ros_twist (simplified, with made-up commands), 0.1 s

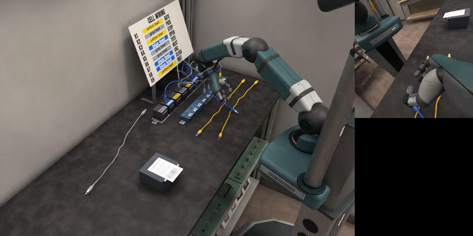R 496 -65 119, -61 -56 -56, -47 83 -31, 17, tips 17 25 106, 17 69 107, 7 44 74. Base. Camera -303 957 1027, 59 -51 -63, -66 -76 0

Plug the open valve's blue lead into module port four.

twist: {linear: {x: 0.013, y: -0.003, z: -0.159}, angular: {x: 0.77, y: 0.05, z: 0.58}}
gripper: {position: 0.017}
thumb: {thumb_x: 0.000, thumb_y: 0.000, thumb_z: 0.000}
index: {index_x: 0.000, index_y: 0.000, index_z: 0.000}
middle: {middle_x: 0.000, middle_y: 0.000, middle_z: 0.000}
cmd_vel: {linear: {x: 0.000, y: 0.000}, angular: {z: 0.00}}
